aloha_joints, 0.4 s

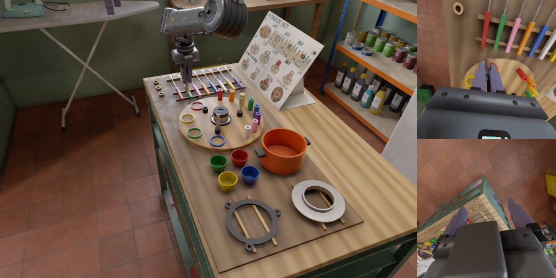R joints 25 -6 -14 79 1 -105 15, 554 -106 318, 0 0 -100, 0 -100 0, 94. L joints 6 36 -55 103 -61 -62 -130, 225 158 129, 0 0 -100, -92 -38 0, 11. Torso joints 771. Base. Camera 95 1215 735, 3 -76 -65, -100 -4 0
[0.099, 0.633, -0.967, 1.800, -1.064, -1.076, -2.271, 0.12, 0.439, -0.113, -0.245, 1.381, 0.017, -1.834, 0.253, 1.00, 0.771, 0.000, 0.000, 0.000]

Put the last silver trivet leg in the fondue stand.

[-0.021, 0.901, -1.041, 1.986, -0.796, -1.010, -2.385, 0.00, 0.439, -0.113, -0.246, 1.382, 0.017, -1.834, 0.254, 1.00, 0.771, 0.000, 0.000, 0.000]
